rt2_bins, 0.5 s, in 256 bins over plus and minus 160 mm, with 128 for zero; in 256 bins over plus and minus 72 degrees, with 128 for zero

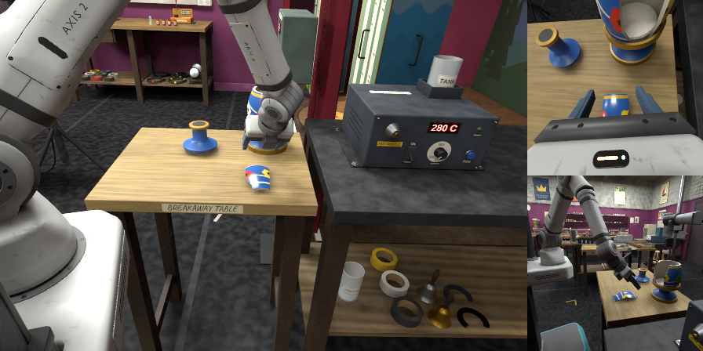R 394 -454 82, 65 0 -76, -11 -99 -8, 75. Camera -360 -228 465, 82 -26 -52, -28 -96 4

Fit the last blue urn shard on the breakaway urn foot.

0 122 132 116 123 121 126 81
